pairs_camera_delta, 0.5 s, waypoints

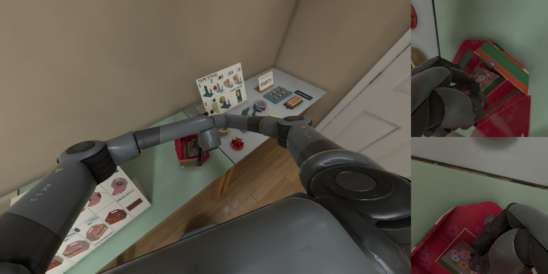R -56 40 838, -83 44 35, 53 41 74, 0, tips 17 41 123, 24 54 124, 6 54 124, -14 43 56. L -93 48 689, -85 1 53, -53 -18 -83, 0, tips 36 -77 94, 30 -111 120, 6 -40 65, -13 -37 60. Base. Head -19 52. Camera 750, 0 -61 -79

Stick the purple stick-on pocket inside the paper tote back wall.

R: position x=-6 y=+14 z=+18 rotation rx=+0.8 ry=+0.9 rz=-1.5 thumb thumb_x=+0 thumb_y=+8 thumb_z=-3 index index_x=+0 index_y=-5 index_z=-2 middle middle_x=+0 middle_y=-2 middle_z=-1 ring ring_x=+0 ring_y=+0 ring_z=+0 | L: position x=-44 y=+16 z=+73 rotation rx=+0.0 ry=+0.0 rz=+0.0 grip=+1 thumb thumb_x=+0 thumb_y=+0 thumb_z=+0 index index_x=+0 index_y=+0 index_z=+0 middle middle_x=+0 middle_y=+0 middle_z=+0 ring ring_x=+0 ring_y=+1 ring_z=+0 | base forward=+0 left=+0 turn_left=+0.0 | head pan=+0.1 tilt=+0.0
